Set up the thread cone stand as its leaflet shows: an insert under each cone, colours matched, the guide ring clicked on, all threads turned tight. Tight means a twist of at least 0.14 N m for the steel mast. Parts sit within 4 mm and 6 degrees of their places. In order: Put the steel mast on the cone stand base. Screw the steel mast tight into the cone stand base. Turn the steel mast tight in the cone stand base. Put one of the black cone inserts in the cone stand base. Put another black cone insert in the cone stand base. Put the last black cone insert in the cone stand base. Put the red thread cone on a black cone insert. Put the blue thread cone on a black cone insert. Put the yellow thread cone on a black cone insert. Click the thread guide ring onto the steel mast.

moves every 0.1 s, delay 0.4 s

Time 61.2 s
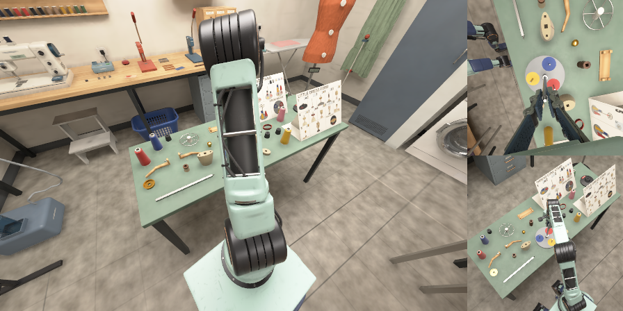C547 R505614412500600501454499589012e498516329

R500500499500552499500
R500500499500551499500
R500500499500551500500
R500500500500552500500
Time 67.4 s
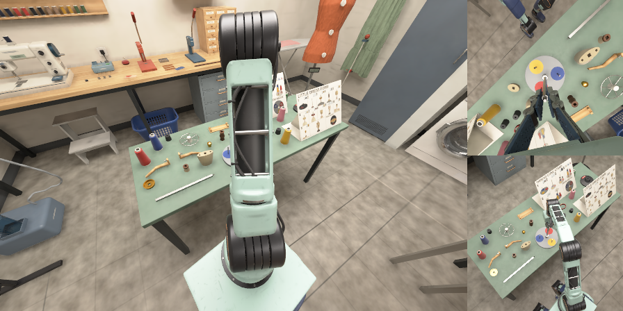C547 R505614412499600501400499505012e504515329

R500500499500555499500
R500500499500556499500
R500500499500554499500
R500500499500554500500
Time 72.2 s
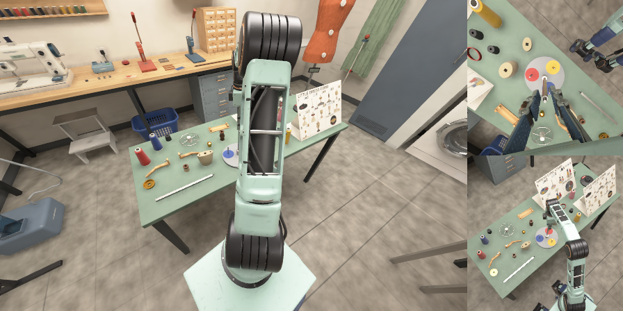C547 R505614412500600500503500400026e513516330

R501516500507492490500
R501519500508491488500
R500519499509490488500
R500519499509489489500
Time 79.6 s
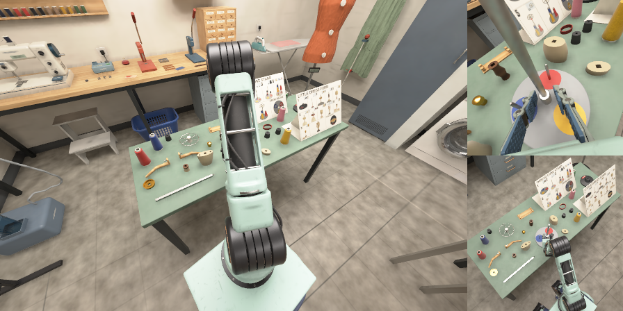C547 R505661411513569571598500482042e496527340

R499499500500500500460
R500500500500500500460
hold
hold
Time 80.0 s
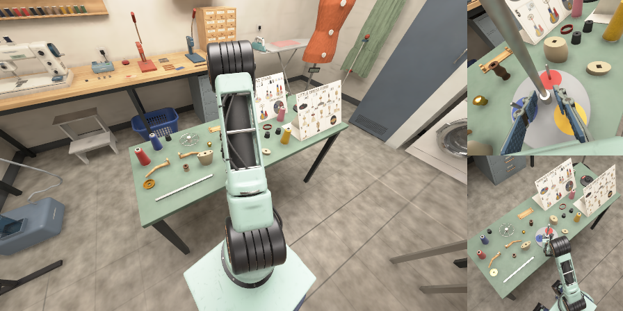C547 R505660411513569571598500482042e497527340

hold
R500500500500501500500
R500500501500505500500
R500500501500511500500
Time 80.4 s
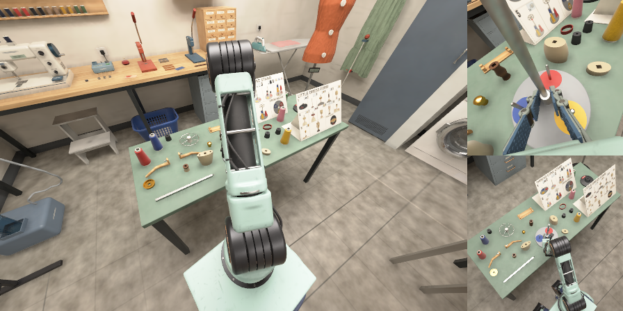C547 R505660411513569571598500482025e497527340

R500500500500516499500
R501500500500518500500
R501500499501519500500
R501500499501519500500
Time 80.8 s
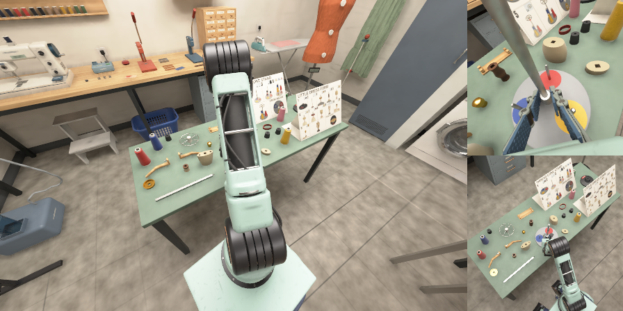C547 R505660411517569570597500477025e495527340

R500500498500518500500
R500499499500518501500
R500499499501517500500
R500500498501515500500
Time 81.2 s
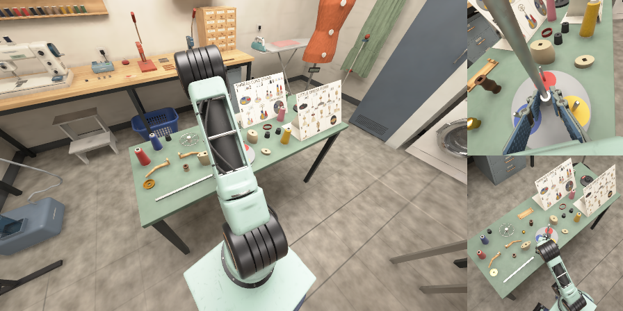C547 R505660412535569563588499452025e482529338

R500500498500511500500
R499500498500507500500
R499500498500504500500
hold
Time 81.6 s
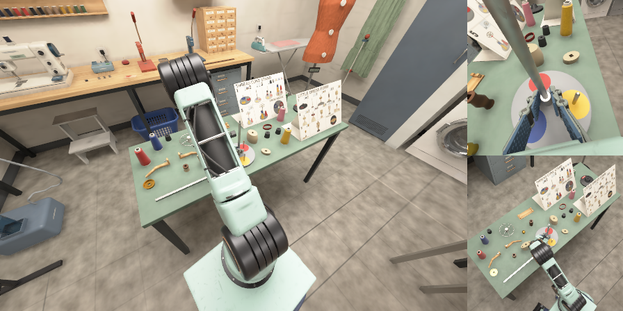C547 R505660412551569551571500430024e473533337

hold
R499500498499500500518
hold
R500499499
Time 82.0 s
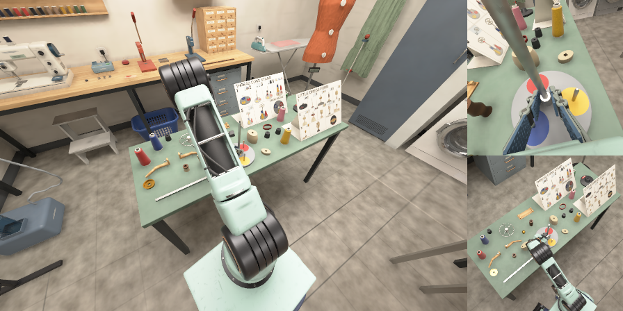C547 R504660412554569548566500425024e473534338

hold
hold
R500500501501498500500
R500500501501495500500
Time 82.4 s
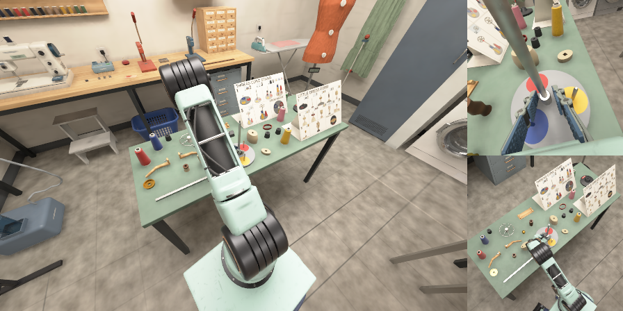C547 R504660412554569548567499425042e473534338

R500500500500491500500
R501499499500488500500
R501500499500485500500
R501500499499483500500
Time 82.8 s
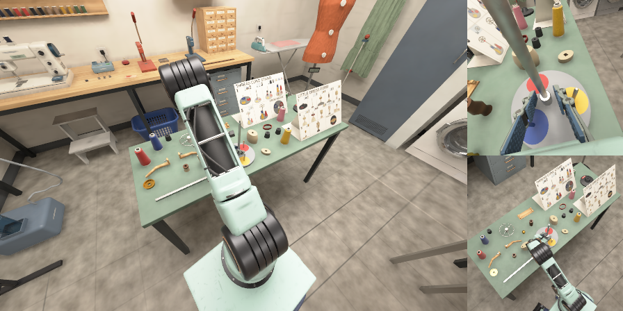C547 R504660412553569550569500428042e473534338

R501501499499482500500
R500501500500481501500
R499500500500481501500
R499499500500482501500
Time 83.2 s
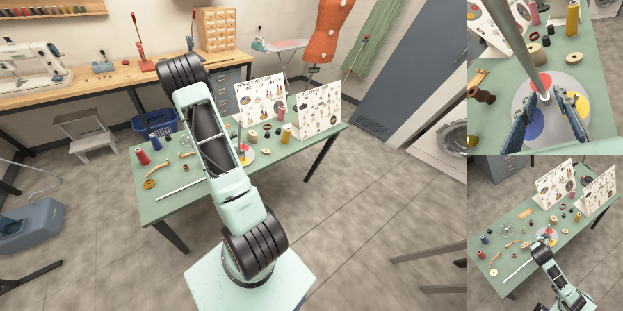C547 R505660412543569559581499442042e473532336

R499500500500484500500
R500500501500486500500
R500500500500492501500
R500500500500497501500
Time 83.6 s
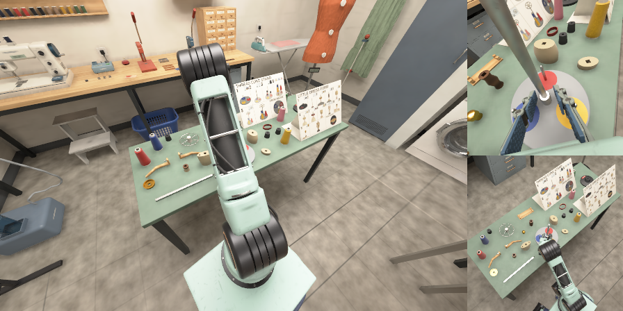C547 R505660411525569568594499466042e483528338

hold
hold
hold
R500501500500500500460
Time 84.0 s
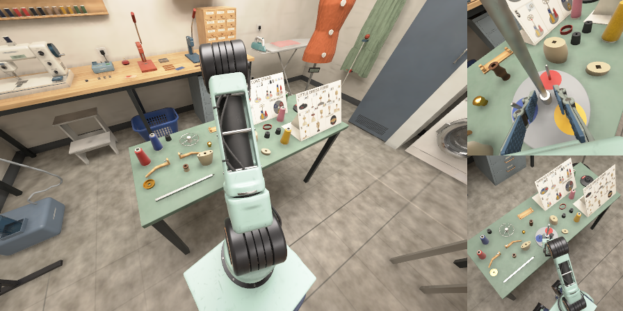C547 R505660411513569571598500482042e494527340

R500501499500500500460
R500501500500500500461
R500500500
hold
hold
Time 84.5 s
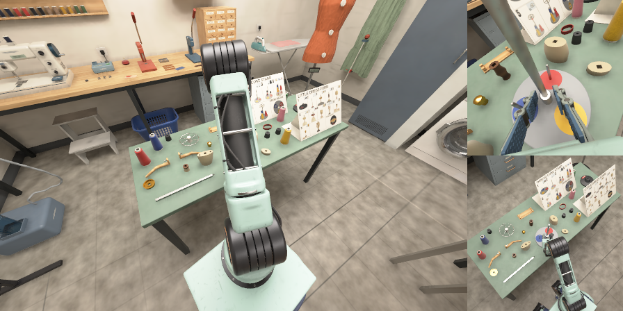C547 R505660411513569571598500482029e494527340

R500500500500501500500
R500500500500506500500
R500500500500511500500
R500500500500515500500e468504494
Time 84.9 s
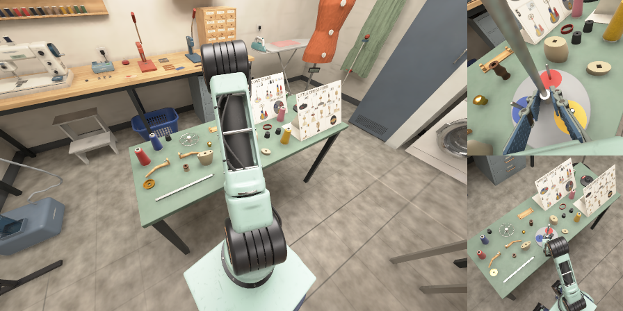C547 R505660411513569571598500482025e494527340

R501500500500517500500
R501500501501519500500
R501499500501519500500
R501499499501519500500
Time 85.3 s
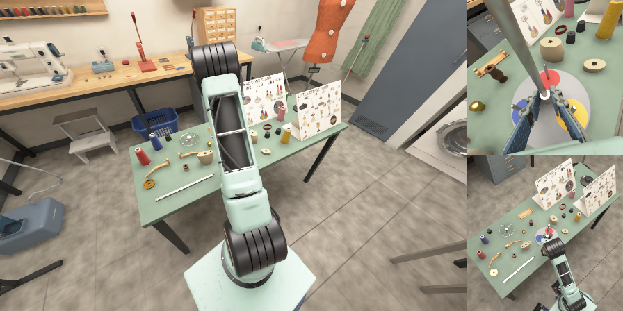C547 R505661411521570569596499471025e489527339

R501499499501519500500
R500499499501517500500
R500499498501514500500
R500499498501510500500
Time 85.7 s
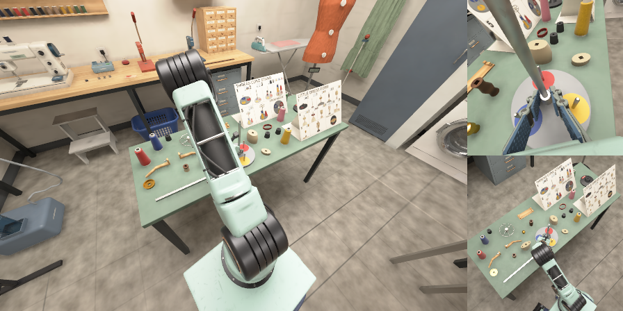C547 R504661412539570560584499446025e474531335

R500499498500507500500
R499499497500505500500
hold
hold
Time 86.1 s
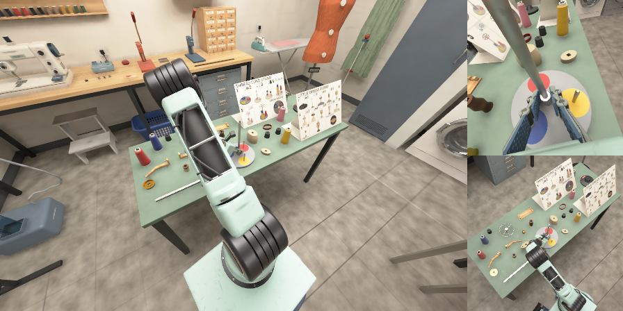C547 R504661412552569550569500428024e467535335

R499500497500501500522
hold
R500499498
hold
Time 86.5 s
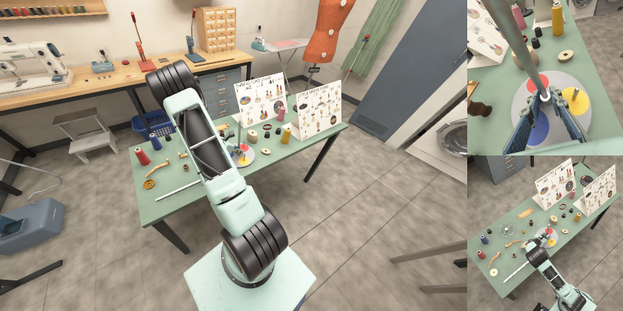C547 R504661412554569548567500425024e467536336

hold
hold
R500500501500495500493
R500500501500490500500
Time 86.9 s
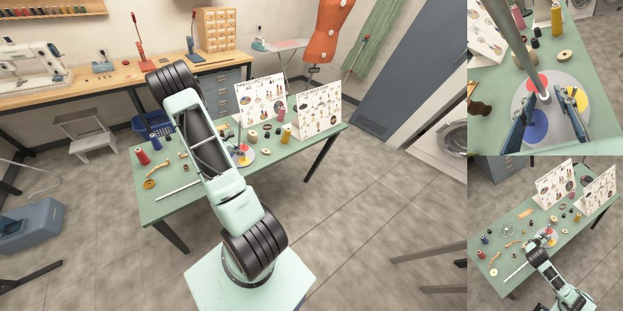C547 R504661411554569548566500425047e467535336

R501500500500485500500
R501500499500483500500
R501500498499482500500
R500500500499482501500
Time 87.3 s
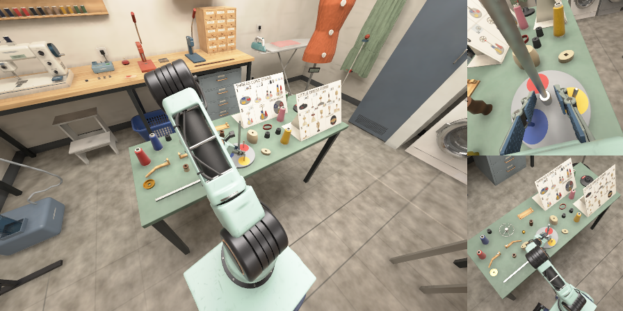C547 R504661412551569552571500430040e466535335

R500501500500482501500
R499500500500481500500
R498500500500483500500
R499500501500485501500
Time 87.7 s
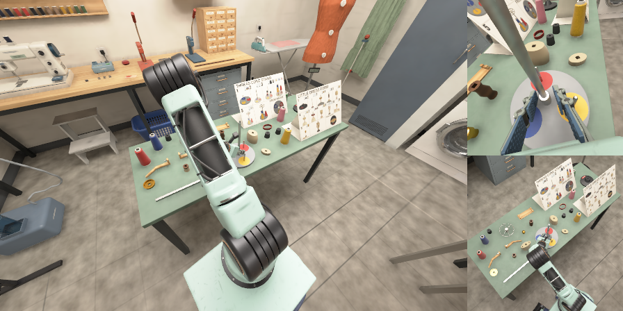C547 R505660411538569562586499448040e468532334

R499501500500489501500
R500500500500494500500e518497503
R499499500500497500500
hold
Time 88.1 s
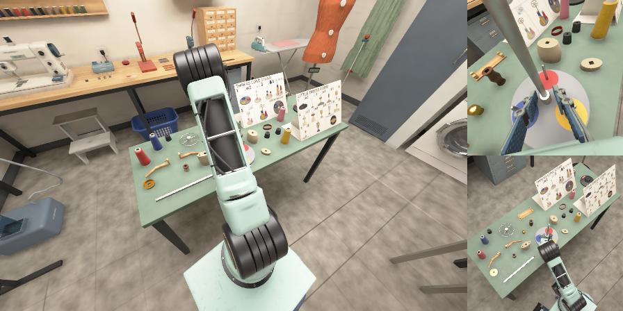C547 R505661411521569569596499471040e482528338

R500500500
R500501500500500500461
hold
R500500500
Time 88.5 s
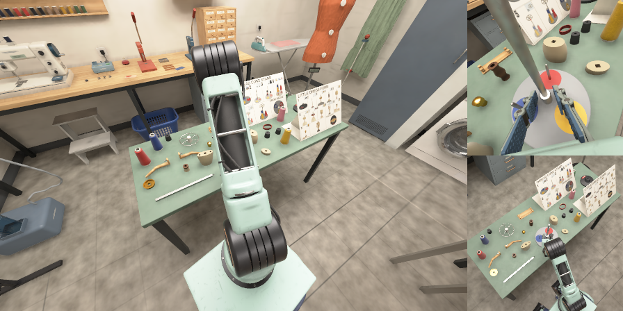C547 R505660411515569571598500480040e490527339

hold
hold
hold
R500499500500501500500
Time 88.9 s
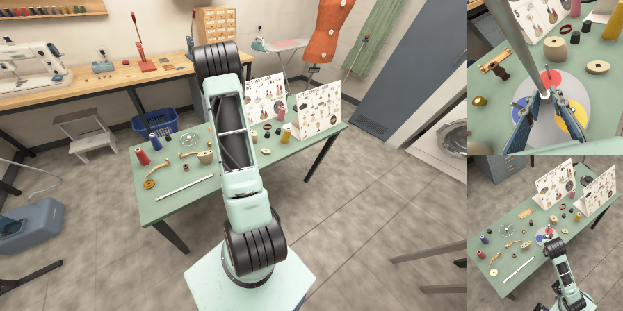C547 R505661411515569571598500480026e490527339

R500499500500505500500
R500499501500510500500
R501499501500514500500
R501499500500517500500
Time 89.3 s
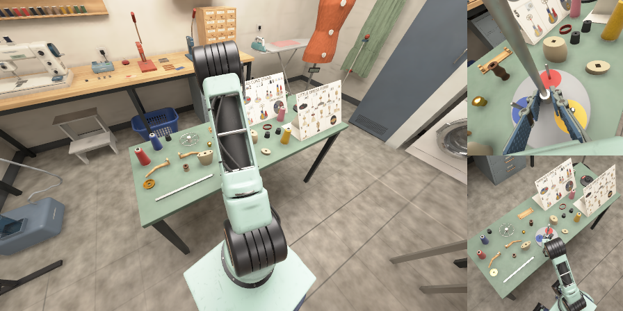C547 R505661411515569571598500479025e490527339

R501499500501517500500
R501499500502515500500
R501499499501512500500
R501499499500508500500e483505495
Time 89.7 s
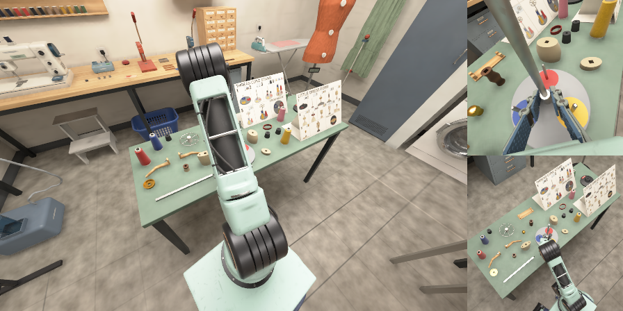C547 R505661411526570567593499464025e483528338

hold
hold
hold
R500499498500501500521
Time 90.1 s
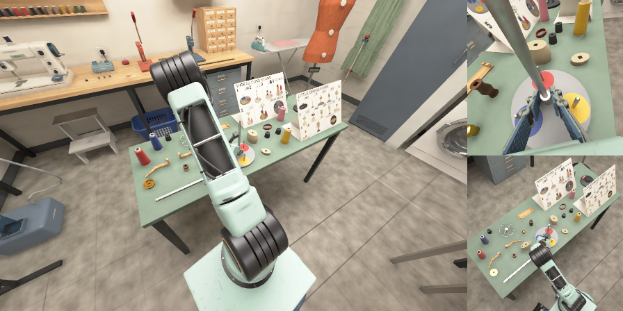C547 R504661412539570560584499446025e471531334

hold
hold
hold
R500501500
hold
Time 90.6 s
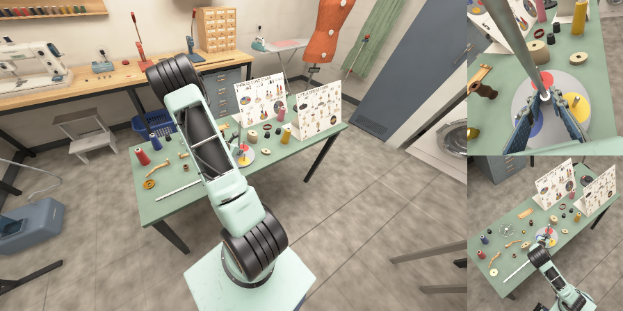C547 R504661412540570560583500445026e469532334

hold
hold
R498495497
R495489493
R492480487
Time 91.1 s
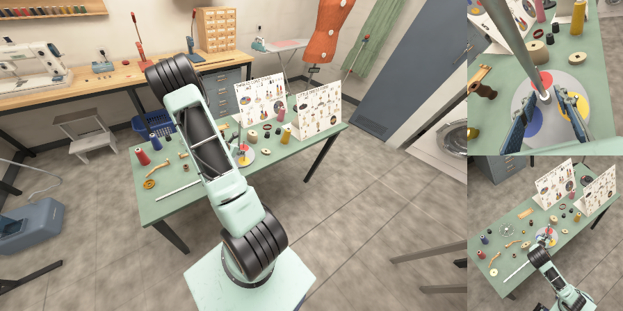C547 R504661411540570560583500445046e469532334

R488473482500499500514
R482466480500496500500
R476465482500492500500
R466472492500487500500
